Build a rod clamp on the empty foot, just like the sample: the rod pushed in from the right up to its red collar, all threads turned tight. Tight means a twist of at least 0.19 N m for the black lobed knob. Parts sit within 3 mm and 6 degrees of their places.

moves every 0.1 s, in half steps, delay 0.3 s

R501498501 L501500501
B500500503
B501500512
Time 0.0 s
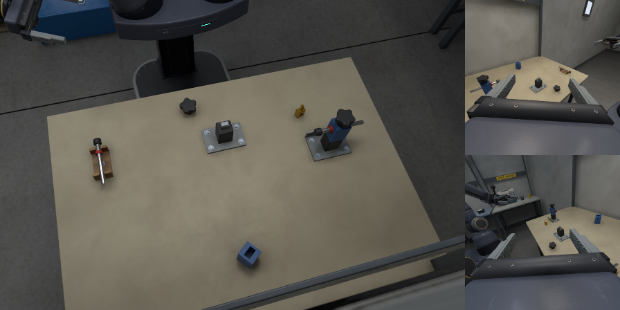C564 R412687428598515491489510401110e381634493 L541687469453516413412504548110e521628558

B503500524
B504501536
R500500500 B505501547
B506501559
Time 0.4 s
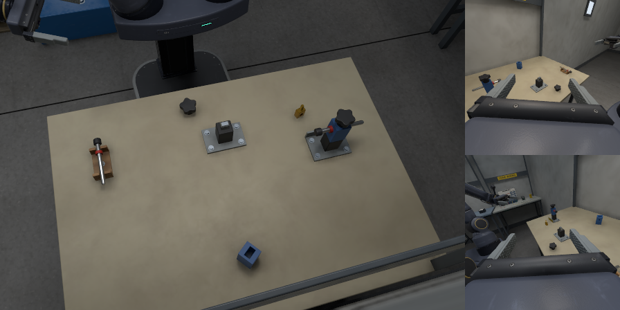C564 R415687427599515493491510401110e381634492 L542687471455516412411504546110e521628559

B507501567
B508502574
B508502578
B509502582
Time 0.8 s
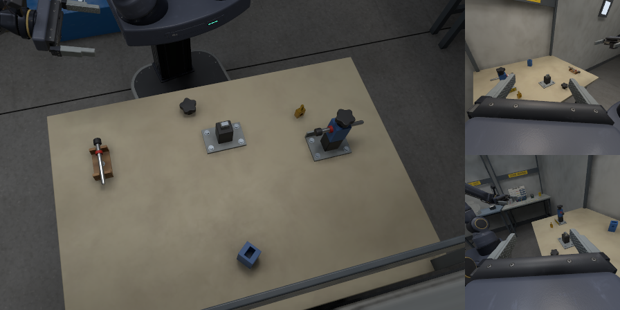C564 R435687418598515510508510401110e392634476 L553687483471516406405504530110e517628566

B508501581
L499498501 B508501580
B508501577
B508502572
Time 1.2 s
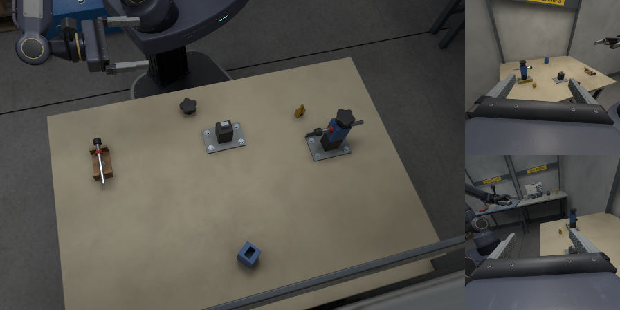C564 R460687413594515529528510404110e404634463 L563687500490516402401504511110e512628573

B507502565
B506501557
B505500546
B504500535
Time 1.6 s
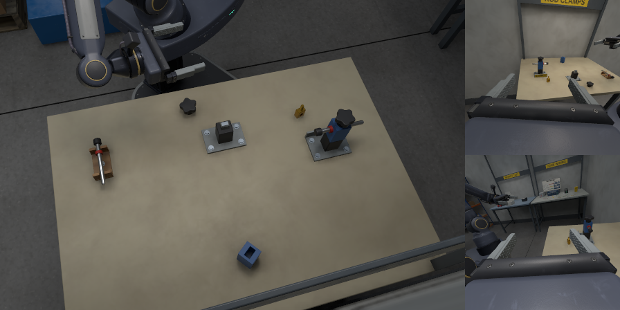C564 R492687413585515551550510414110e428634446 L571687522514516402401504487110e502628582

B502501523
hold
hold
hold
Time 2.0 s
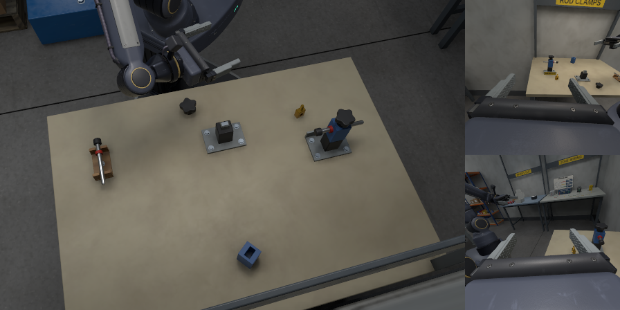C564 R505687415579515559558510419110e437634442 L572687531524516404403504477110e498628584

hold
hold
hold
R505514469499510504460
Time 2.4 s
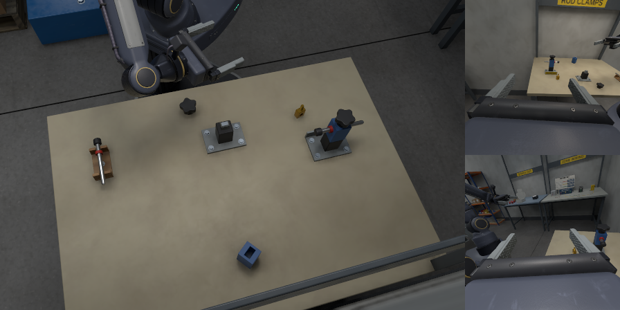C564 R505687415579515560559510420110e438634442 L572687533525516404403504476110e498628584

R511530433497520509460
R513540405498528511460
R514540395499532513500
R513540389498534514464
R513536389496534513500
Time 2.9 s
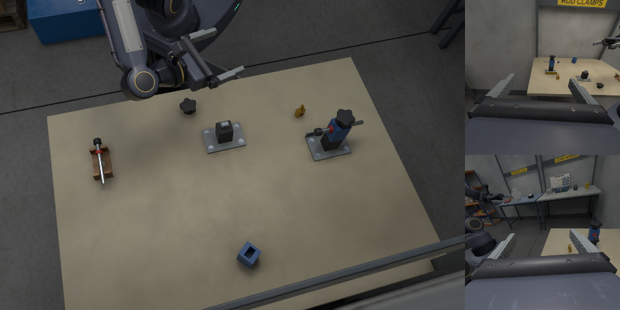C564 R507690409582518554553511416110e437636439 L572687533525516404403504476110e498628584

R512534388496534513500
R512534385498534514500
R511534386498534514500
R510534384496536516500e502532463
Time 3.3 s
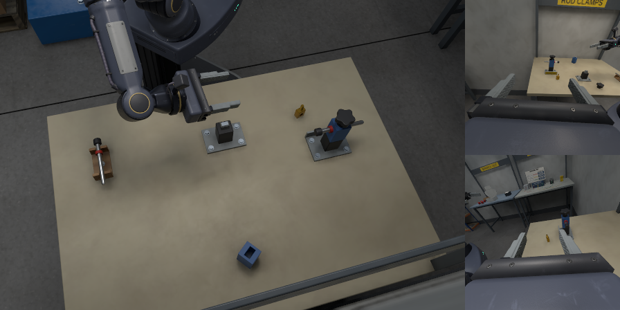C564 R510699383591528532529514405066e434644427 L572687533525516404403504476110e498628584

R509534385495536514500
R509534388496534513500
R509536388498534514500
R509540388498534514500
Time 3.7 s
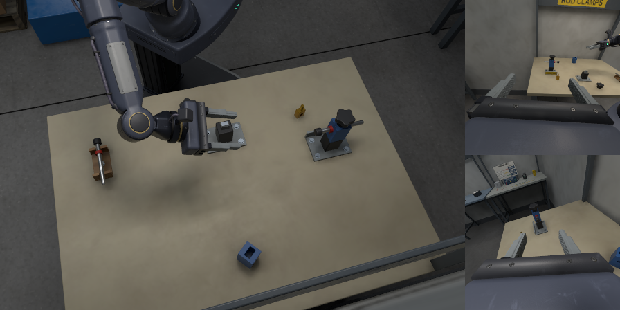C564 R513706360592538510505514401066e435651419 L572687532525516404403504476110e497628584

R509544391496534513500
R508548395496534513500
R511556398495536514500
R511564403496536516500
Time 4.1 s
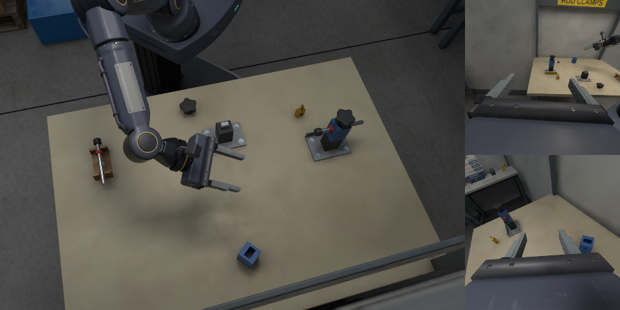C564 R515714339589545491484512402066e439657413 L572687532525516404403504476110e497628584

R513572416498534514500
R513580427496534513500
R513580449496530513500
R510572469496524510500
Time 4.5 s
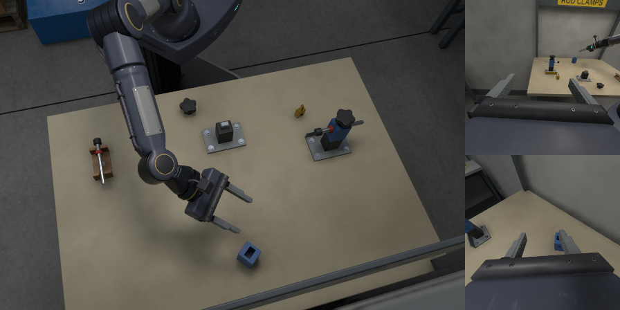C564 R518726318579553469460507409066e447666405 L572687532525516404403504476110e497628584

R504538487497514506500
R500514497
R499496501
hold
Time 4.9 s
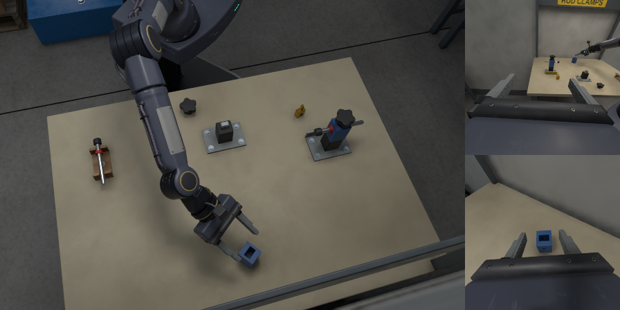C564 R521743306566559453441501419066e456675399 L572687532525516404403504476110e497628584

R500500503
R507514498
R514532497
R517542494500498500500
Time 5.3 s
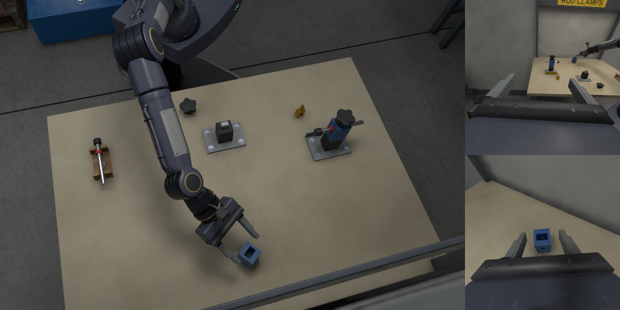C564 R521744305565559452440500420066e456675399 L572687532525516404403504476110e497628584

R515542492
R515542492500498500500
R514538494
R507522496
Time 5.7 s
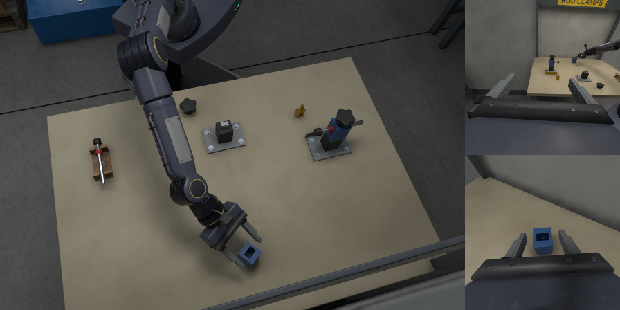C564 R524752304565559452441500419066e459682396 L572687532525516404403504476110e497628584

R503508500
hold
R500498503500500500460
R499496501500500500460
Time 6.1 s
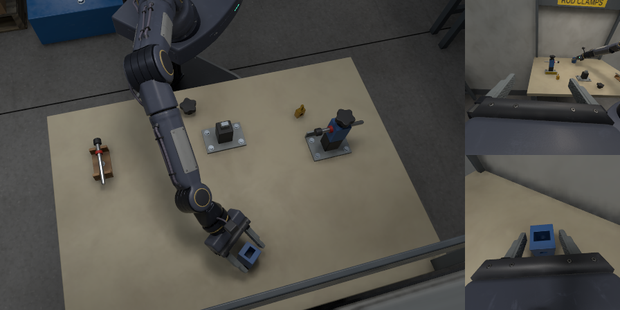C564 R526758302565559453441500419066e461687395 L572687532525516404403504476110e497628584

R499496501500500500460
hold
R500498503499500501460
R500498503499500501460
hold
